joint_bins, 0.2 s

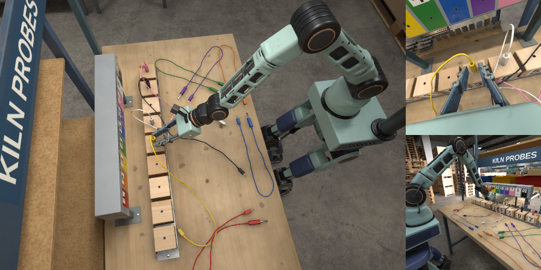R joints 3 45 6 104 10 -19 -12, 732 13 110, 76 0 -64, 1 -100 0, 30. Torso joints 384. Base. Camera 664 421 1008, -10 -40 -91, -99 16 4

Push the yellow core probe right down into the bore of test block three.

128 128 128 127 128 129 128 56 128 128 128 128
